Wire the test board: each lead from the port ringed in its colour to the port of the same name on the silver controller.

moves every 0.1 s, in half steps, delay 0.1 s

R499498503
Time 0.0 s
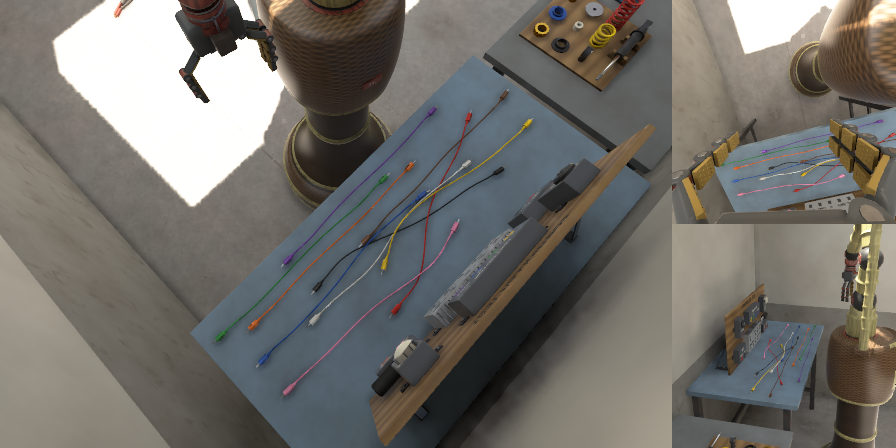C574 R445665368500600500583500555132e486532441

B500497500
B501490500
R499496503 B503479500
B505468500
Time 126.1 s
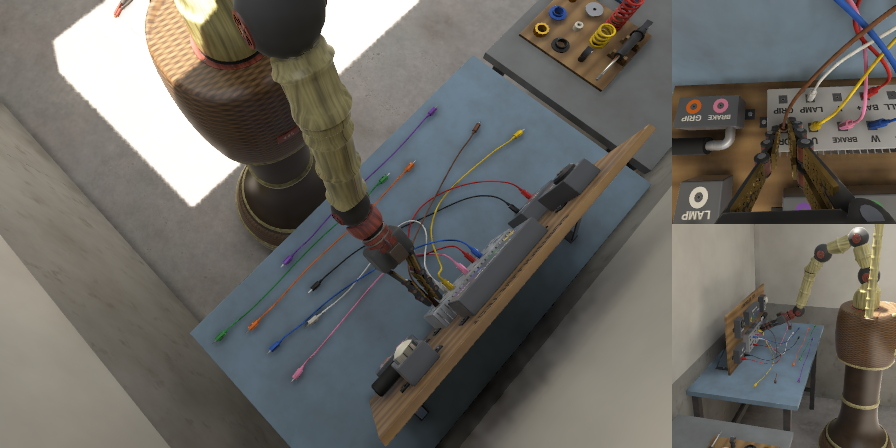C574 R544727272563550440569500573012e478595345

R520484479
R519488477
R518490480
R514490485
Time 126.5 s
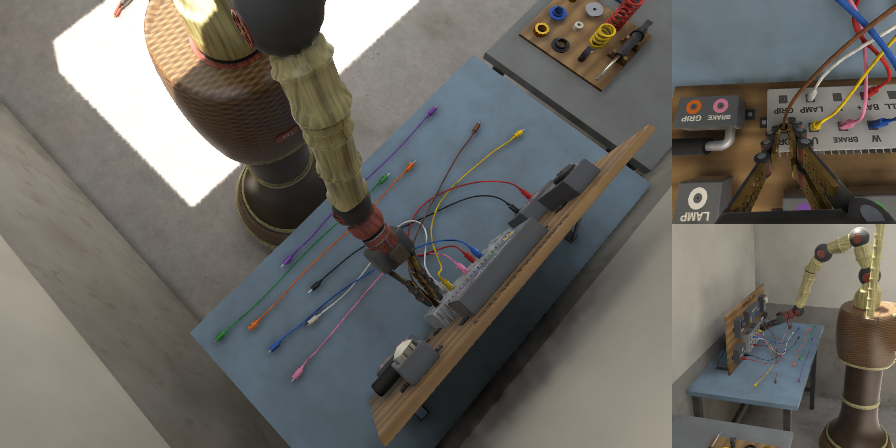C574 R544728271563550441569500573012e478596344

R508492490
R502494496
R496496500
R497496502
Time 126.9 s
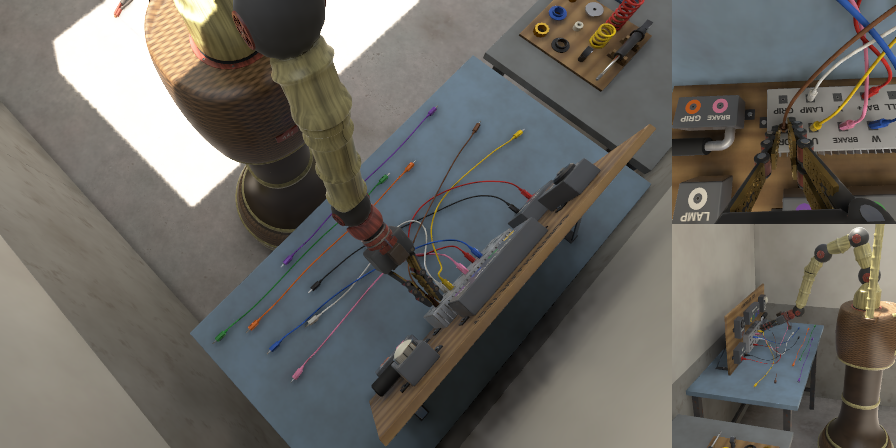C574 R544728271563549440569500573012e478596344

R497496502
hold
hold
hold
hold
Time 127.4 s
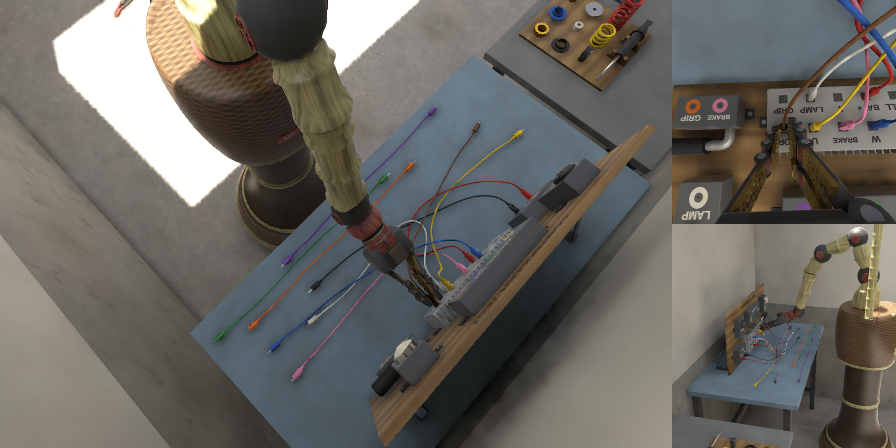C574 R544728272563548440569500573012e478596344

R495496503
hold
hold
R495496503499500498512
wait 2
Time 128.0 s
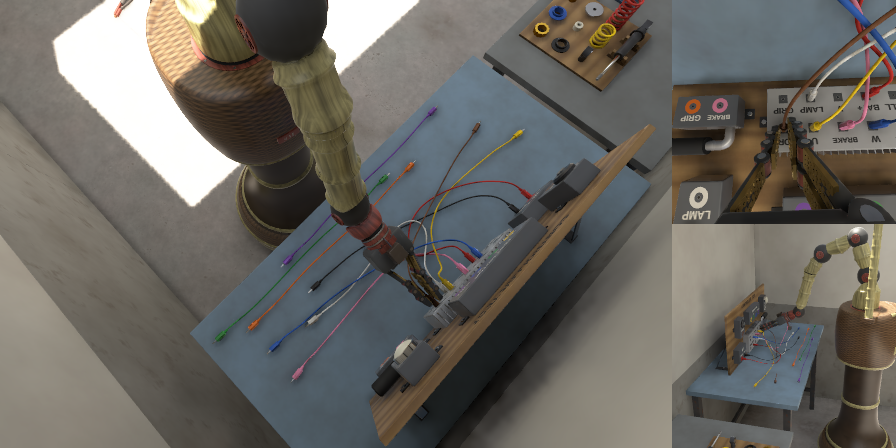C574 R544728272564547439569500573012e478596344

hold
hold
hold
R487492510
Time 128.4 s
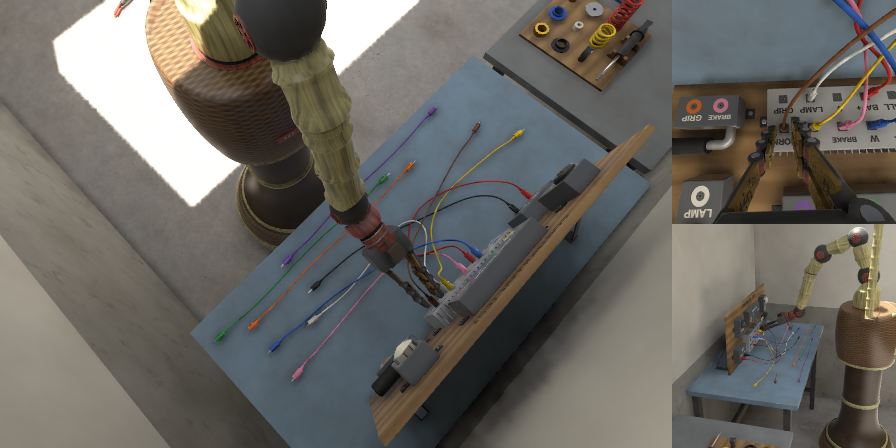C574 R544728272564547439569500573024e478596344

R467482530
R447472548502504499500
R435464556503512498500
R438462552502522496500
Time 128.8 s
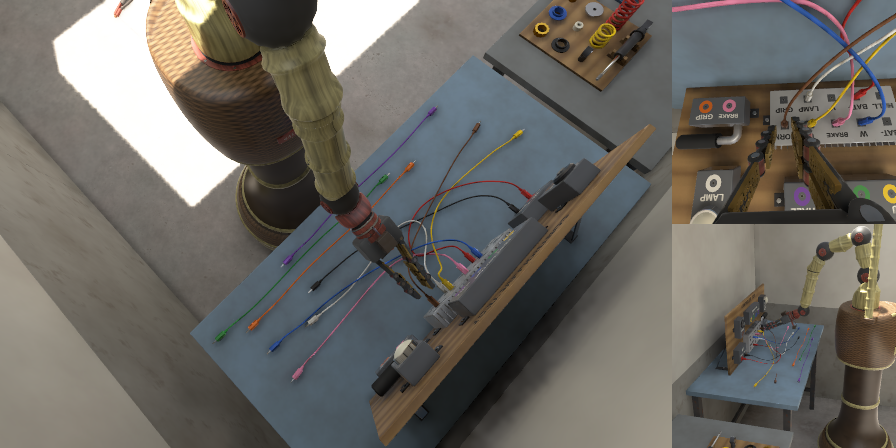C574 R537724278563548439570500571024e475592347

R445464540504532495500
R449466528506540494500
R450466521508542493500
R446470519508542493500
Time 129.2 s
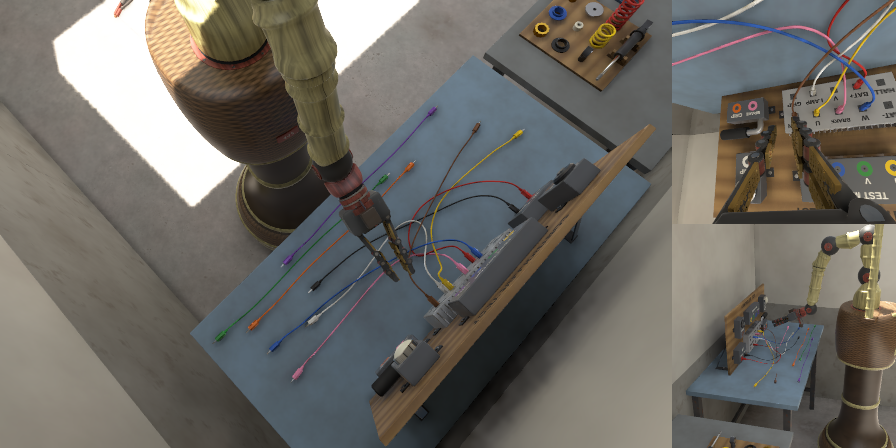C574 R525717286547549426586494551024e475582358

R441478515508542493500
R436492511508544493500
R436506506508544493500
R438518502508542493500
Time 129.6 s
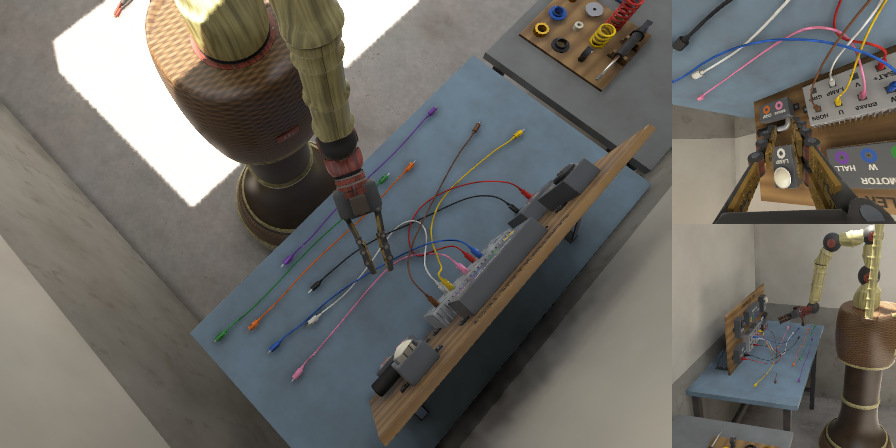C574 R513715288527551418596487524024e477578362

R440524501508542493500
R440528501508542493500
R443526502506542491500
R443528502506542491500
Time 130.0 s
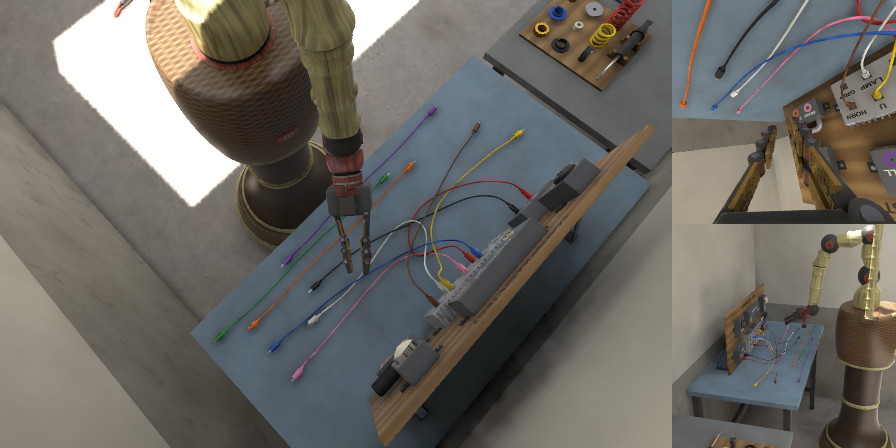C574 R502721288507555416598482496024e480580362

R443528502507542489500
R443532502507542489500
R443534499507540489500
R447538497506540487500
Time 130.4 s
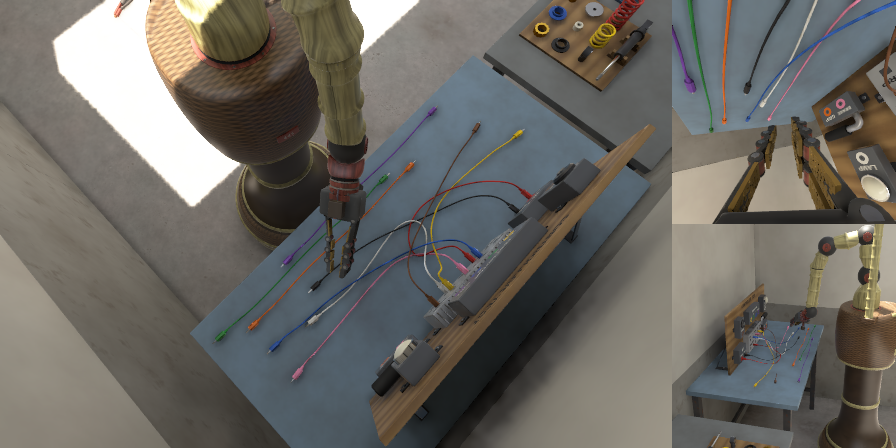C574 R492727288490558419593476471024e482583360

R450542495506540487500
R455546495506540487500
R464550491505538485500
R472556489503534486500
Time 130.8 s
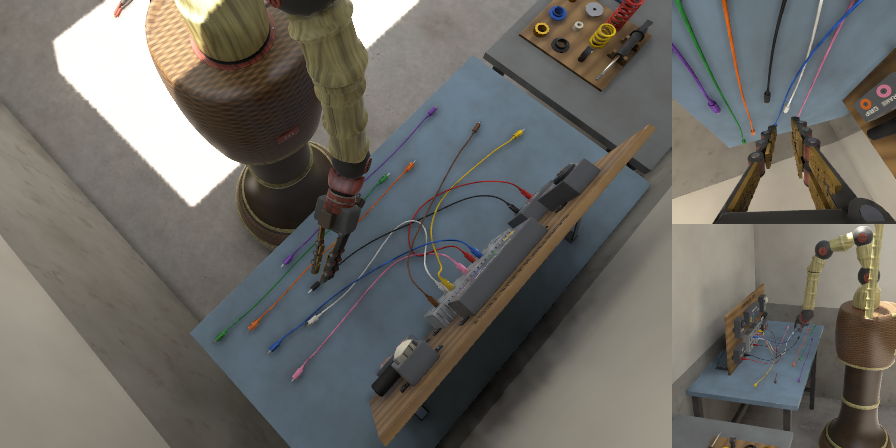C574 R482737286472564428576469443024e485591353

R476556487503528489500
R482544490502518492500
R492520495500508496500
hold
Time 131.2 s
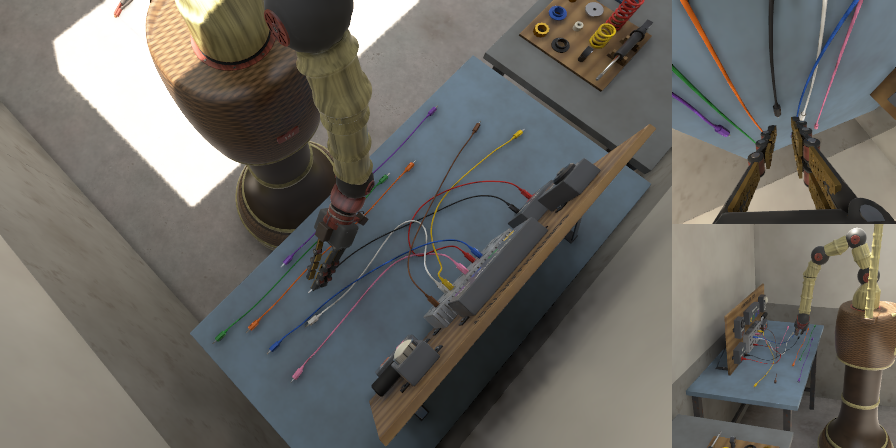C574 R479747284466566433565466433024e486598348

hold
hold
R497498499
hold
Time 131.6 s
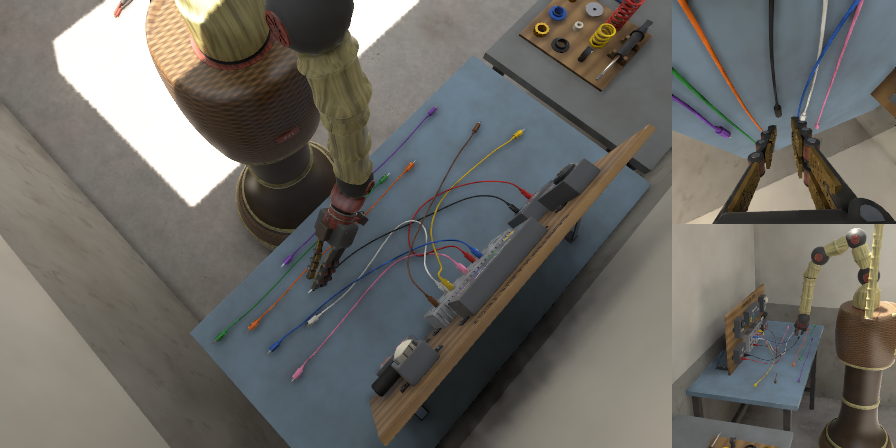C574 R479746284466566433566465433024e486598348

hold
R498500497
hold
hold
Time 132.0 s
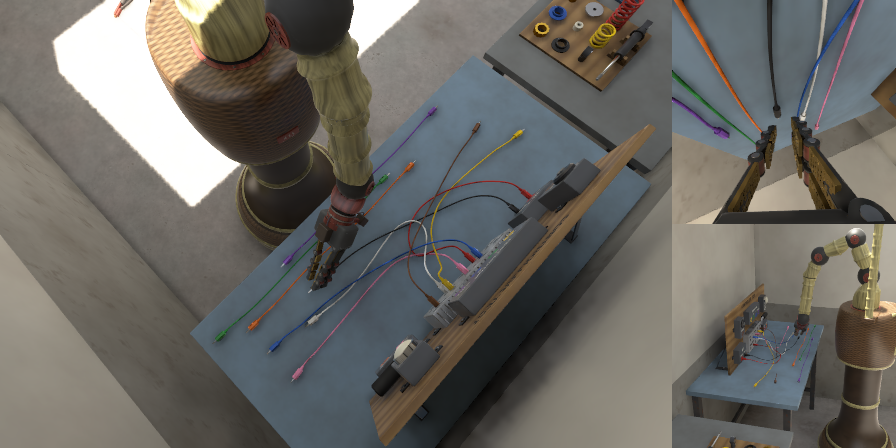C574 R479747284466566433566466433024e486599348

hold
R498512501
R498526501
R498532501
R498526501
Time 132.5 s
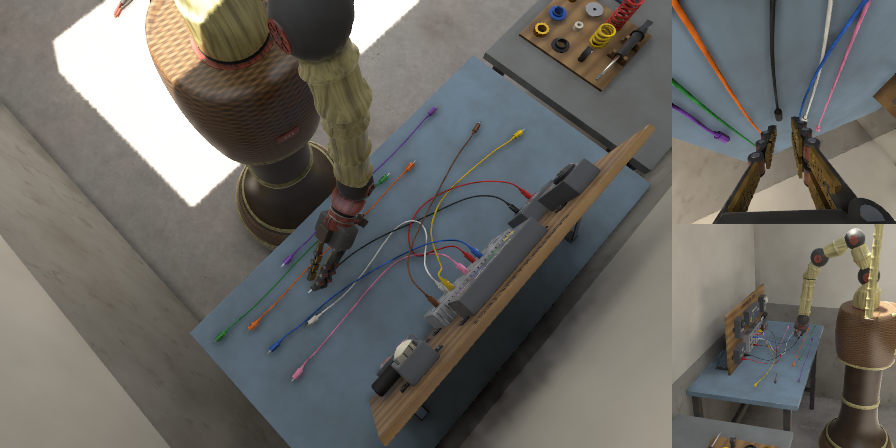C574 R480751284466566433566466433024e487603347

R498518501
R497512502502500499476
R498508501
R497506502
